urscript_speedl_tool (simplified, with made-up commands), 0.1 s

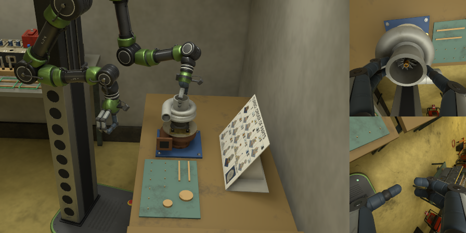R -241 917 1318, -14 78 -62, -37 -62 -69, 23, tips 0 -20 130, 12 20 131, -12 19 131. L 70 928 1633, -10 99 3, -18 1 -98, 66, tips 0 40 144, 12 -43 146, -12 -43 146. Base. Camera 1184, 2 53 85, 100 -4 0

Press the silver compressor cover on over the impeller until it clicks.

right: speedl(in_tool([0.000, 0.000, 0.000, 0.00, 0.00, 0.00]), a=5)
right: rq_move(209)
right: set_thumb([0.000, 0.000, 0.000])
right: set_index([0.000, 0.000, 0.000])
right: set_middle([0.000, 0.000, 0.000])
left: speedl(in_tool([-0.004, -0.001, 0.006, 0.00, 0.00, 0.00]), a=5)
left: rq_move(151)
left: set_thumb([0.000, 0.000, 0.000])
left: set_index([0.000, 0.000, 0.000])
left: set_middle([0.000, 0.000, 0.000])
set_base([0.000, 0.000, 0.00])
